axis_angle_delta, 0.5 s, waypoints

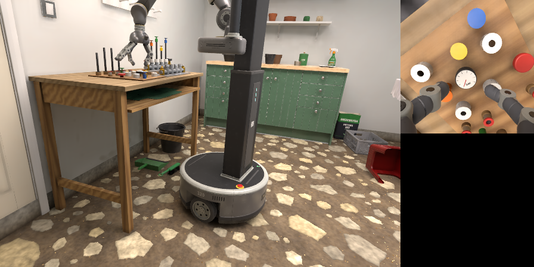R 483 280 932, 2 4 -100, 42 91 4, 55, tips 0 -40 176, 30 124 157, 0 38 178, -30 124 157. Base. Camera -606 1357 999, 48 -81 -32, -85 -52 5

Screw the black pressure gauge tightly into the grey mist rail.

position: 0.1 -0.1 -5.0; gripper: 5.4; thumb: 0.0 0.0 0.0; index: 0.0 0.0 0.0; middle: 0.0 0.0 0.0; ring: 0.0 0.0 0.0
base: 0.0 0.0 0.0
